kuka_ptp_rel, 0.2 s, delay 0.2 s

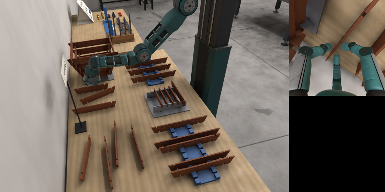R joints 4 39 55 -55 -81 -82, 638 -162 76, 26 -26 -93, 9 97 -24, 27, tips 0 -22 153, 19 11 153, -19 11 152. Torso joints 657. Base. Camera 632 1045 851, -22 -75 -62, -95 31 -5

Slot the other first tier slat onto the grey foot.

PTP_REL {A1 -0.06, A2 0.38, A3 -3.69, A4 -0.52, A5 2.03, A6 2.72}
